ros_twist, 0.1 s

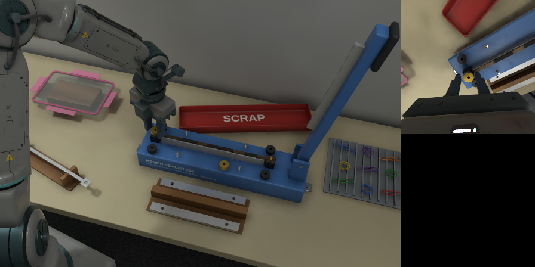R 501 -27 97, 1 0 -100, -22 -98 0, 34. Base. Camera -138 -466 951, 60 29 -75, 45 -89 2

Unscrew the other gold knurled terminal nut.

twist: {linear: {x: 0.000, y: 0.000, z: 0.000}, angular: {x: 0.00, y: 0.00, z: 0.00}}
gripper: {position: 0.000}
cmd_vel: {linear: {x: 0.000, y: 0.000}, angular: {z: 0.00}}
